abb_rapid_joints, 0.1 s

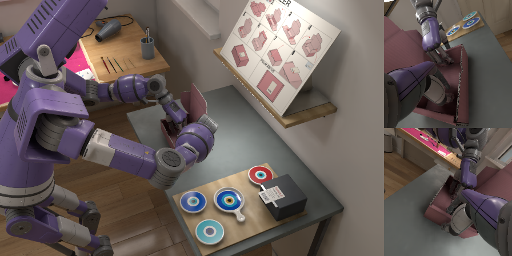R joints 84 33 -78 77 99 -56 -53, 509 -59 828, -5 1 -100, 9 100 0, 17, tips 16 29 124, 21 60 126, 4 61 125, -13 61 122. L joints 52 21 -31 90 53 -73 -35, 508 61 817, 0 -1 -100, -45 90 -1, 4, tips 15 -33 124, 15 -62 125, 7 -44 75, -10 -40 66. Torso joints 451. Base. Camera 45 -1029 1891, 33 67 -66, 90 -45 0
T_ROB_R: MoveAbsJ [83.9,33.0,-78.2,76.7,98.6,-55.9,-53.2], vmax, fine, tool0;
T_ROB_R: g_MoveTo 16.9;
T_ROB_R: Set_thumb [15.6,28.9,123.8];
T_ROB_R: Set_index [21.1,60.1,126.1];
T_ROB_R: Set_middle [4.2,61.4,125.5];
T_ROB_R: Set_ring [-12.6,60.8,122.1];
T_ROB_L: MoveAbsJ [51.5,20.8,-30.6,90.0,52.8,-72.8,-34.7], vmax, fine, tool0;
T_ROB_L: g_MoveTo 4.2;
T_ROB_L: Set_thumb [15.1,-33.4,124.0];
T_ROB_L: Set_index [15.3,-61.8,125.2];
T_ROB_L: Set_middle [6.6,-43.5,74.6];
T_ROB_L: Set_ring [-9.9,-40.1,66.1];
Set_torso [451.0];
Set_base [0.0,0.0,0.0];

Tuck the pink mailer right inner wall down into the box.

T_ROB_R: MoveAbsJ [84.0,33.5,-77.9,76.3,98.8,-56.5,-53.7], vmax, fine, tool0;
T_ROB_R: g_MoveTo 2.3;
T_ROB_R: Set_thumb [18.7,58.3,111.9];
T_ROB_R: Set_index [20.0,39.6,117.9];
T_ROB_R: Set_middle [4.8,51.4,121.0];
T_ROB_R: Set_ring [-12.1,55.3,120.4];
T_ROB_L: MoveAbsJ [51.0,20.7,-30.8,88.8,52.5,-72.1,-35.6], vmax, fine, tool0;
T_ROB_L: g_MoveTo 9.8;
T_ROB_L: Set_thumb [15.1,-28.2,126.0];
T_ROB_L: Set_index [14.5,-62.6,125.2];
T_ROB_L: Set_middle [6.5,-43.3,73.7];
T_ROB_L: Set_ring [-9.9,-40.1,66.2];
Set_base [0.0,-0.1,0.0];
